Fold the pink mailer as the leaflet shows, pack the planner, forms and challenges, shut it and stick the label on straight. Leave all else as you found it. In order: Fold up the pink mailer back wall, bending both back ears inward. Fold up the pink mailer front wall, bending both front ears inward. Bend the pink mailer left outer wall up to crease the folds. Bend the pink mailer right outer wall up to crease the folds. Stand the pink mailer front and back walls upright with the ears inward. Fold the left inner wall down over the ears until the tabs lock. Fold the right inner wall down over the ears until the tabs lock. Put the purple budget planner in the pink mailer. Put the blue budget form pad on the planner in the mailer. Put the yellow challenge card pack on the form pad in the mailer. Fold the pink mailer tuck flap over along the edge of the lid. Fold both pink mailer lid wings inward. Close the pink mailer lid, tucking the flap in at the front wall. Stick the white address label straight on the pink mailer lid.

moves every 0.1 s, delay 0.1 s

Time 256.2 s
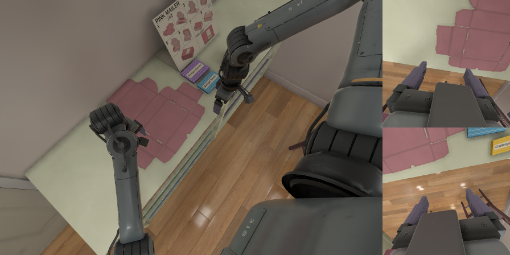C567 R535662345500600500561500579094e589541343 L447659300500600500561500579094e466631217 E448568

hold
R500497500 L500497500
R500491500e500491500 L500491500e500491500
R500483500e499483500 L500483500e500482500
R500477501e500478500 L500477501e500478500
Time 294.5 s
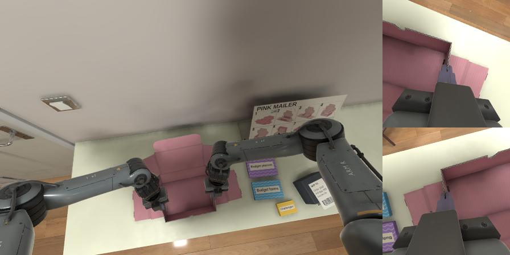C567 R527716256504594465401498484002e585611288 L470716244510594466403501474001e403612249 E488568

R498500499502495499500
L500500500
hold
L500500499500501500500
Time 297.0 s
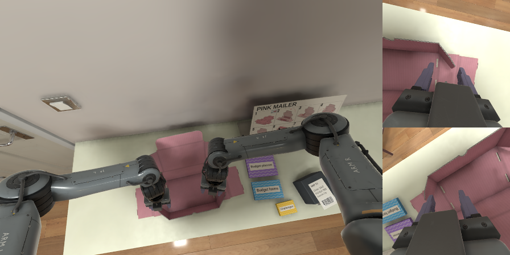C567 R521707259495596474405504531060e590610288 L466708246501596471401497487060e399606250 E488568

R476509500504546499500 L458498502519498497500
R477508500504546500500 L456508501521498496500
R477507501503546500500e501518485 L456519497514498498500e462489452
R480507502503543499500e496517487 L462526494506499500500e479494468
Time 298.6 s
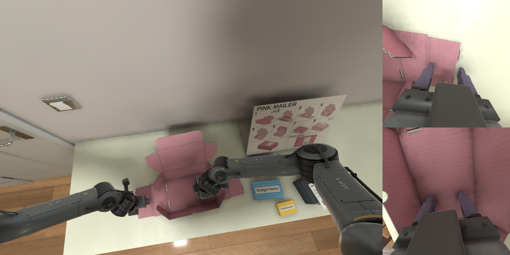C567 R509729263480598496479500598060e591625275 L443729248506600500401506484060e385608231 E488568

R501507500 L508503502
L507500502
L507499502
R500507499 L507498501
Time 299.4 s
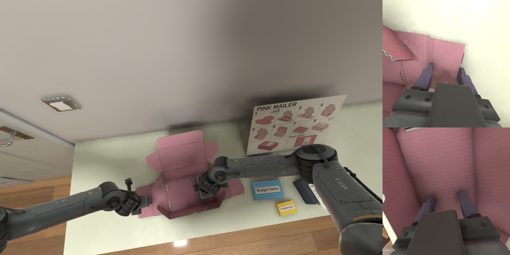C567 R510729264481598496479500598060e591625275 L445728248505600501401505484061e385609231 E488568

L507489500509500491500
L507487500513500487500
L508486500516499484500
L508486499515498477500
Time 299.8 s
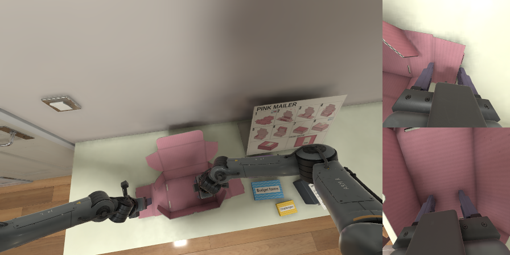C567 R510729264481598496479500598060e591625275 L446724249515598513403517484061e379605223 E488568

L507485500514498471500e484488466
L506484501512499467500e489491474
L506484501509500466500
L504485500508500468500
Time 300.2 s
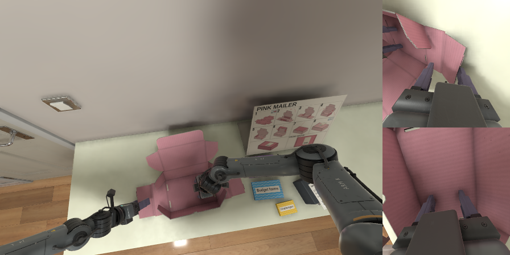C567 R510729264481598496478500598060e591625275 L447718249553577534421560489060e372601207 E488568

L503488499507500472500
L505493499504501482500
L507496501502501492500
L506498501
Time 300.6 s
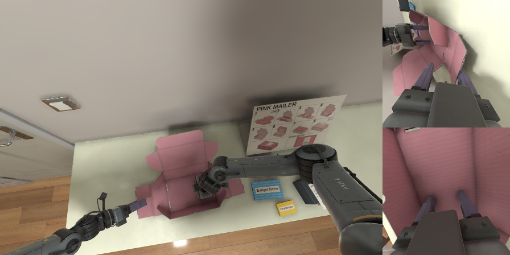C567 R510729264481598496479500598060e591625275 L449714249576553539445583495060e373605205 E488568

hold
hold
L500500499
L502500499
L511499502499500501500
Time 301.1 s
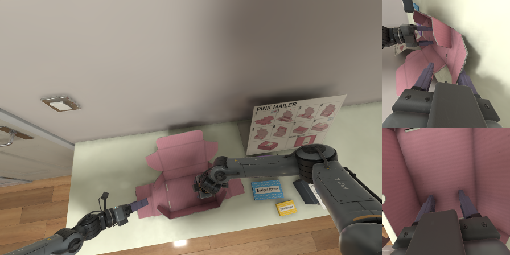C567 R510729264481598496479500598060e591625275 L450713249576552539445584495060e373605205 E488568

L522498505499499502500
L530494507499500506500
L530492507497500511500
L530489507496500517500e501495518
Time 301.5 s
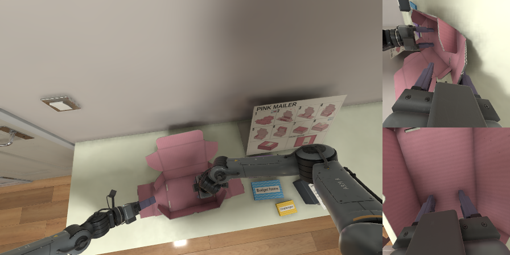C567 R510729264481598496479500598060e591625275 L459712252572558539439579493060e374606207 E488568

L532488506495501521500
L533489506495501520500
L533491506496501516500
L532495506498500511500
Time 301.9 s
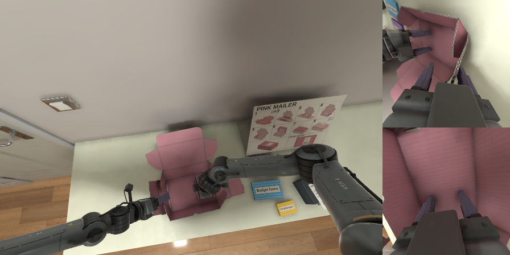C567 R510729264481598496479500598060e591625275 L474707255550580533418556488060e378606219 E488568

L530500506499500508500
L529503505499500505500
L526505505499500502500
L518503503
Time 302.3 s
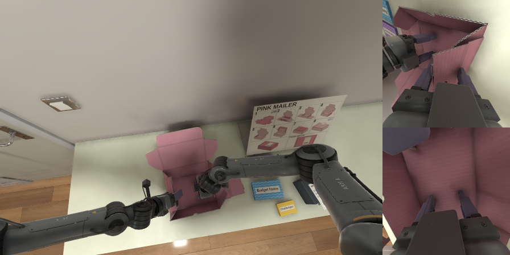C567 R510729264481598496479500598060e591625275 L486708258542585532413548487061e387613228 E488568

hold
L505499500
hold
hold
L486493496500500498511e487488494
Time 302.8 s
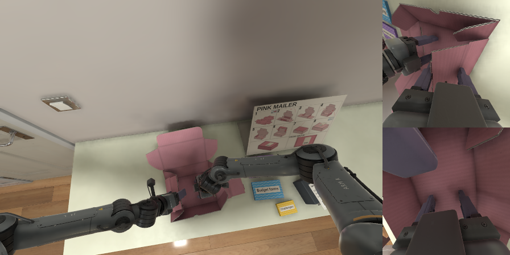C567 R510729264481598496479500598060e591625275 L487708258542585532413547487061e388614229 E488568

L467487491e473476483
L454487489
L454488489500500500500
L459484491500500501500
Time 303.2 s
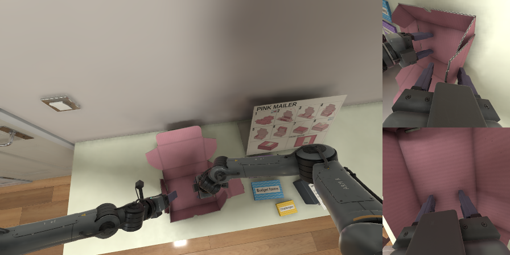C567 R510729264481598496479500598060e591625275 L473703255543585532414548487063e376603219 E488568

L466477492500500503500
L482469495499500506500
R500503498e499498501 L498466500497499508500
R504486499e507491505 L507478503493489505500
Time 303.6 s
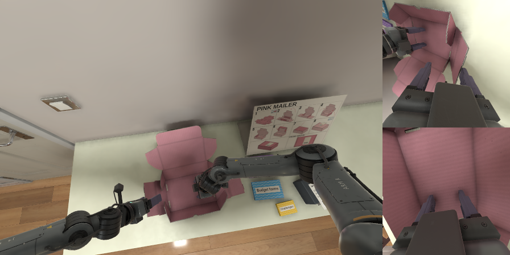C567 R510729264480598496479500598060e591625275 L462694252539587531411544487072e370594212 E488568

R509465501e517485508 L509494503490479500500
R512454504e521481509 L509501503489475497500
R512456505500501500500e519481508 L508501503489474497500
R514467504499507499500e518485504 L507501503488473498500
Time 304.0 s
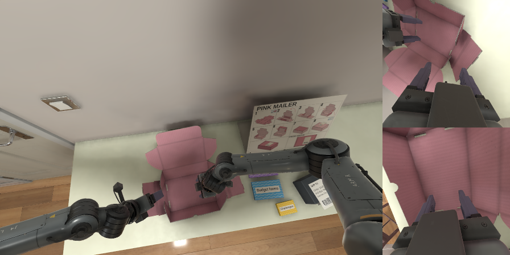C567 R513714265480598496479500598060e599618279 L465688253528592528420539454072e374596222 E488568

R519478504498516498500e518490499 L508502503488473497500
R521487504497523497500e519493494 L508502503489474497500e515507524
R522494505496528497500e518495492 L508503502489474497500
R523498505496530497500 L509502503488473497500
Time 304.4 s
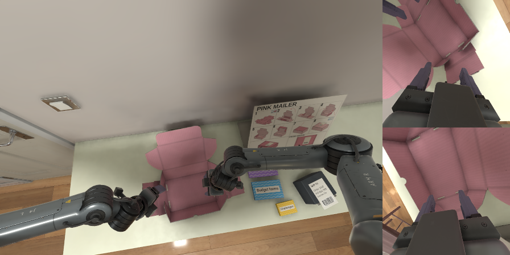C567 R522705267482598498506503600060e607614277 L468689255523595521447530421072e380599232 E488568

R525500504497529497500 L509503502488473497500
R525501505497529497500 L509504502488474498500
R524501505496530497500 L510505502488474498500
R524501505496530496500 L512505502489473497500
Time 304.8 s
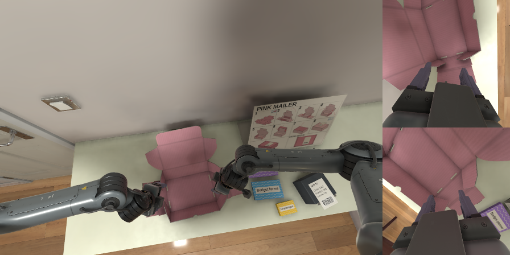C567 R531705268485599500545507589060e613613273 L472690255520597514480518404072e385603237 E488568

R525501504497529496500 L512507502490475497500
R525502504497529497500 L513511503492481498500e514509510
R525503505496529497500e513492494 L516515504494487499500
R525505506497529497500 L521523505497494499500
